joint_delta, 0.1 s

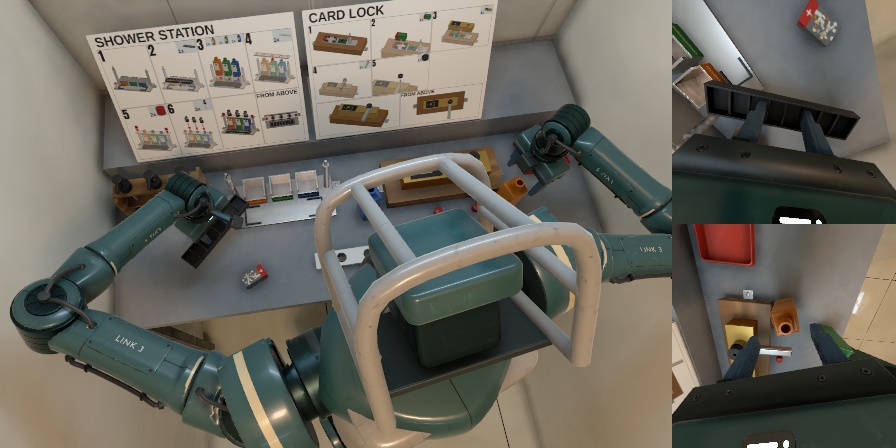R joints 114 119 -116 132 -103 94 106, 225 -454 168, 0 -2 -100, -100 1 0, 70. L joints 98 43 -120 103 -90 65 -95, 451 209 111, 1 -1 -100, -46 89 -1, 48. Torso joints 447. Base. Camera 14 126 1089, 31 -16 -94, -46 -89 0

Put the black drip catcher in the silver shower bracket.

L484420524483501505432482
